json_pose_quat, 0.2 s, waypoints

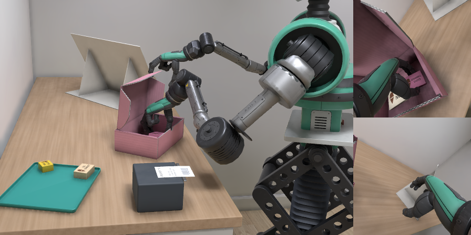R 566 -190 1013, 34 2 -94, 94 8 34, 66, tips 15 6 125, 24 87 126, 6 87 125, -10 40 66, -21 39 60. L 486 38 886, -1 2 -100, -100 4 1, 41, tips 16 -17 124, 24 -73 126, 7 -73 124, -10 -43 55, -22 -42 50. Base. Camera -6 1339 1403, 30 -90 -31, -94 -33 5
{"right": {"position": [0.566, -0.190, 1.013], "rotation": [0.118, 0.668, 0.725, 0.123], "gripper": 0.066, "thumb": [0.015, 0.006, 0.125], "index": [0.024, 0.087, 0.126], "middle": [0.006, 0.087, 0.125], "ring": [-0.010, 0.040, 0.066], "little": [-0.021, 0.039, 0.060]}, "left": {"position": [0.486, 0.038, 0.886], "rotation": [0.004, -0.694, 0.720, 0.009], "gripper": 0.041, "thumb": [0.016, -0.017, 0.124], "index": [0.024, -0.073, 0.126], "middle": [0.007, -0.073, 0.124], "ring": [-0.010, -0.043, 0.055], "little": [-0.022, -0.042, 0.050]}, "base": [0.000, 0.000, 0.000]}

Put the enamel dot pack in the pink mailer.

{"right": {"position": [0.566, -0.190, 1.012], "rotation": [0.115, 0.665, 0.729, 0.118], "gripper": 0.065, "index": [0.024, 0.086, 0.125], "little": [-0.021, 0.039, 0.059]}, "left": {"position": [0.485, 0.040, 0.877], "rotation": [0.003, -0.694, 0.720, 0.009], "gripper": 0.027, "thumb": [0.016, -0.020, 0.124], "index": [0.024, -0.071, 0.126], "middle": [0.006, -0.071, 0.125], "ring": [-0.010, -0.044, 0.055], "little": [-0.021, -0.041, 0.051]}}
